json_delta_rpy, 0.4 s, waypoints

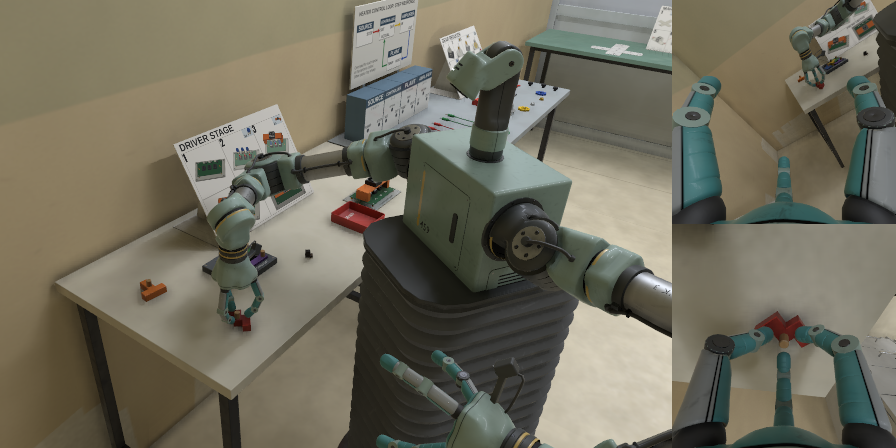R 468 -184 36, 0 0 -100, -24 97 0, 30, tips 0 -23 146, 20 12 146, -20 11 146. L 349 325 267, 42 -91 -7, -91 -42 -1, 142, tips 0 82 147, 71 -41 147, -71 -41 147. Base. Camera 671 782 849, -35 -78 -51, -92 38 4

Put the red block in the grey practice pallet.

{"right": {"position": {"x": -0.6, "y": -0.7, "z": -0.1}, "grip": 0.10, "thumb": {"thumb_x": 0.0, "thumb_y": 4.5, "thumb_z": -0.9}, "index": {"index_x": -5.6, "index_y": -2.6, "index_z": -0.7}, "middle": {"middle_x": 4.6, "middle_y": -2.1, "middle_z": -0.8}}, "left": {"position": {"x": 0.2, "y": -0.1, "z": 0.0}, "rotation": {"roll": 0.1, "pitch": -0.1, "yaw": 0.0}}}
